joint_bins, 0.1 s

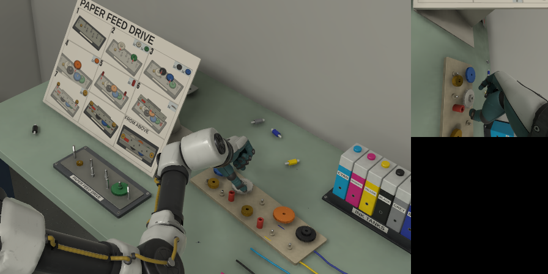R joints 14 45 76 14 -52 -4, 483 -649 46, -4 -54 -84, 99 -11 3, 34, tips 15 13 124, 15 81 125, 6 43 74, -10 40 66, -21 39 59. Torso joints 348. Base. Camera -583 -401 1042, 77 -11 -63, -11 -99 5

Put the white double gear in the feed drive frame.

129 126 125 127 131 126 90 128 128 128 128 128 128 128 128 128 128 128 128 128 128 128 128 128 128 128
